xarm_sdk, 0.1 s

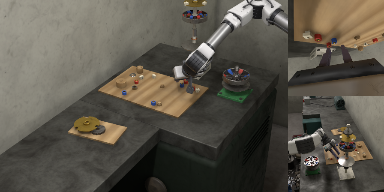R 788 -68 910, 36 -61 -70, 87 50 0, 33. Base. Camera 464 1569 1856, 25 -82 -52, -96 -27 -3
arm.set_servo_cartesian([788.2, -68.5, 910.4, 180.0, 45.3, 120.0])
arm.set_gripper_position(252)
base.move(0.0, 0.0, 0.0)

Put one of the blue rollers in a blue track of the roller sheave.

arm.set_servo_cartesian([786.1, -66.2, 906.2, 180.0, 45.2, 120.1])
